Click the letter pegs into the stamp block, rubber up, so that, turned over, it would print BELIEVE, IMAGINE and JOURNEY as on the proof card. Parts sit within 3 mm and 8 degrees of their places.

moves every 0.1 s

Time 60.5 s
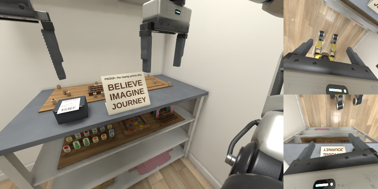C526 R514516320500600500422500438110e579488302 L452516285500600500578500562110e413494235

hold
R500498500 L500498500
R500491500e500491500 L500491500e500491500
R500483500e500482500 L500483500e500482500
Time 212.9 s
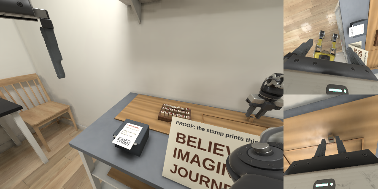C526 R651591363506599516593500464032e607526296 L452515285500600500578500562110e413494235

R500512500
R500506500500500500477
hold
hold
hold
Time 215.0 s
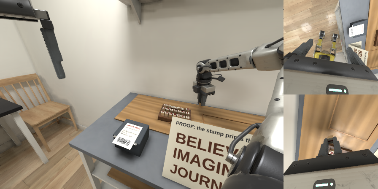C526 R583579378518598502511500401017e591506308 L452515285500600500578500562110e413494235

R444502513500527501500
R443502513500527501500
R444501512501526500500
R453500510501521500500
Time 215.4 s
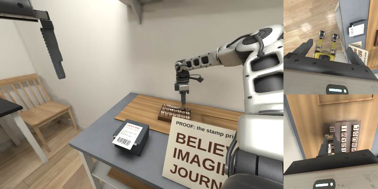C526 R560580383518598495473500404017e575505320 L452515285500600500578500562110e413494235

R465500508501516501500
R482502505500509501500
R494504502500503501500
hold
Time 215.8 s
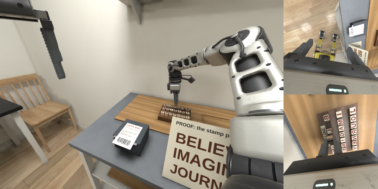C526 R552581385516598493462500407017e567505324 L452515285500600500578500562110e413494235

hold
hold
hold
R501506500
R501511500
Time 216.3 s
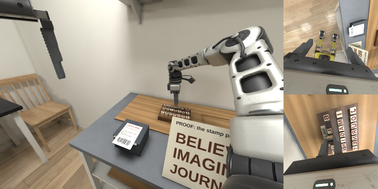C526 R553582385516599493462500407017e568505324 L452515285500600500578500562110e413494235

R500513500
R500511500
R500510500
R500509500
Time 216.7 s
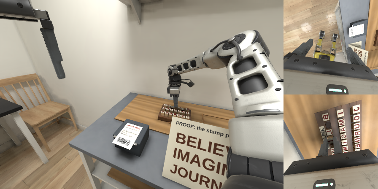C526 R553587385516599493462500407017e567507325 L452515285500600500578500562110e413494235

R500509500
R500510500
R500510500
R500509500
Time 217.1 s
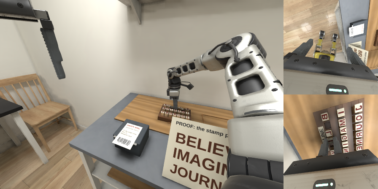C526 R553590385516598493462500407017e567508326 L452515285500600500578500562110e413494235

R500507500
hold
hold
R500502500
R500500500500500500515
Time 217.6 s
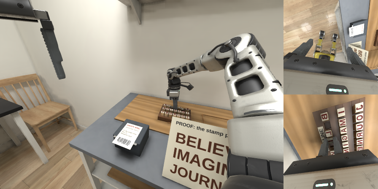C526 R553590385516598493462500407017e567508326 L452515285500600500578500562110e413494235

R500499500500500500511
hold
hold
R500498500
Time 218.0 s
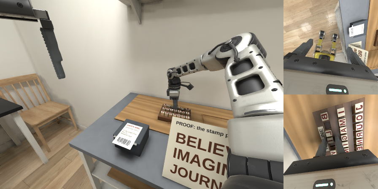C526 R553590384516598493462500407028e567508326 L452515285500600500578500562110e413494235

R500487500
R502477499500501500504
R510480492500502501500
R521491482500504501500
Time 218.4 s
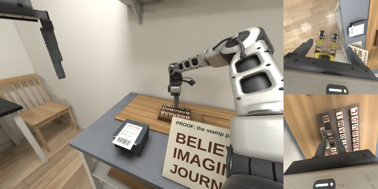C526 R555583383516599493461500408032e569505323 L452515285500600500578500562110e413494235

R534498472501507501500
R542498465501508501500
R545498461500508502500
R545498460500509502500
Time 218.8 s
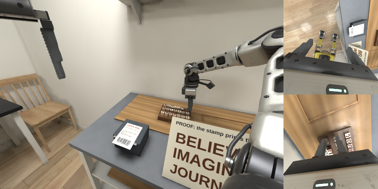C526 R571582369513599493451500413032e585501309 L452515285500600500578500562110e413494235

R545499461501509502500
R546498461501509501500
R547498461500509501500
R547498461500509501500
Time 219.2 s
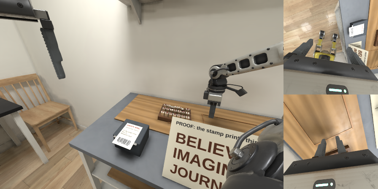C526 R590582353509599494440500420032e594495292 L452515285500600500578500562110e413494235

R546499461501509501500
R545499461501509501500
R546500462501509501500
R546500462501509501500e508502467
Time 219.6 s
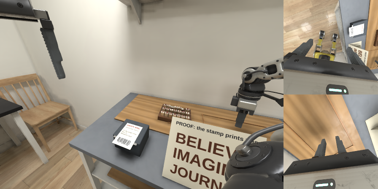C526 R610581336506600495430500429032e597492276 L452515285500600500578500562110e413494235

R546501462501509501500e508504468
R544501462501509501500e507505471
R537501469501507501500
R529501475501505501500
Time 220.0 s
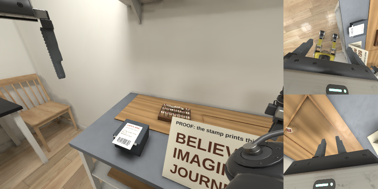C526 R628582321503600496422500438032e601495264 L452515285500600500578500562110e413494235

R525502478500505501500e498497496
R529502476500506500500e490487510
R538502470501507500500e492491509
R544502464502508500500
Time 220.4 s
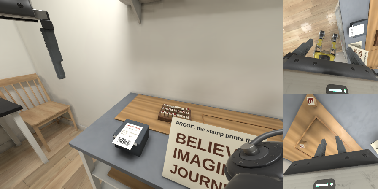C526 R641583309501600497417499445032e599492264 L452515285500600500578500562110e413494235

R546503462502509501500
R542503465502508501500
R533503472501506500500
R522503481500505500500
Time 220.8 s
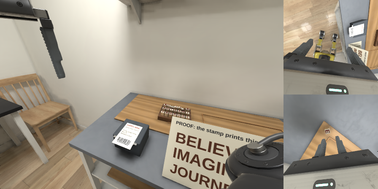C526 R659584295500600500411500455032e604499259 L452515285500600500578500562110e413494235

R510504491
R503504498
R500502500
hold
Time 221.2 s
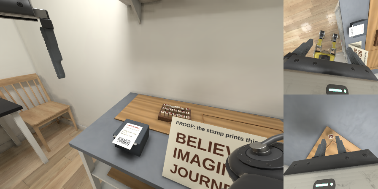C526 R661585293500600500410500457032e605501259 L452515285500600500578500562110e413494235

hold
hold
R500509500
R500517499500499500500
R499520499
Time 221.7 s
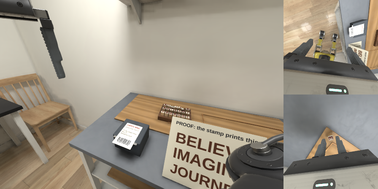C526 R661589292500600500410500456032e606503259 L452515285500600500578500562110e413494235

R500518500
R500512500
R500506500500500500477
hold
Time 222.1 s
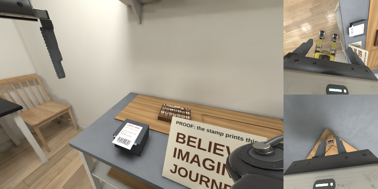C526 R661594292500600500410500456023e607505259 L452515285500600500578500562110e413494235

hold
hold
R500499500
R500490500
R499479502
